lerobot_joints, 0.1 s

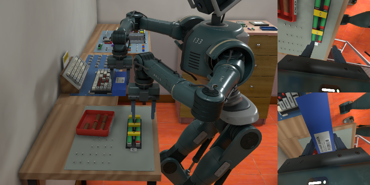R joints 97 39 -94 112 -85 88 -7, 408 -130 111, -1 0 -100, -98 18 1, 58. L joints 82 58 -75 125 90 -99 -34, 367 219 118, 1 1 -100, -98 18 -1, 59. Torso joints 327. Base. Camera 581 1320 711, -16 -90 -41, -99 17 1
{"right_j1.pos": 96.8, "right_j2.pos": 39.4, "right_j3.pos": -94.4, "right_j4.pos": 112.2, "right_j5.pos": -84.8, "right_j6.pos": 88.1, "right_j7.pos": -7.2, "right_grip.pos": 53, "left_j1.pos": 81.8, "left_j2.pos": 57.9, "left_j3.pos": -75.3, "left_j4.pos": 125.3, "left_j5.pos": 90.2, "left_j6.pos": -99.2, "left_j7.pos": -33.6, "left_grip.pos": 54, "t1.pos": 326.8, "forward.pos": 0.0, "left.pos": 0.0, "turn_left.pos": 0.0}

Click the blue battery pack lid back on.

{"right_j1.pos": 95.8, "right_j2.pos": 29.4, "right_j3.pos": -93.7, "right_j4.pos": 108.8, "right_j5.pos": -85.2, "right_j6.pos": 87.4, "right_j7.pos": -0.6, "right_grip.pos": 44, "left_j1.pos": 80.8, "left_j2.pos": 68.1, "left_j3.pos": -73.4, "left_j4.pos": 124.7, "left_j5.pos": 91.2, "left_j6.pos": -99.2, "left_j7.pos": -44.2, "left_grip.pos": 54, "t1.pos": 326.8, "forward.pos": -0.1, "left.pos": 0.0, "turn_left.pos": 0.0}
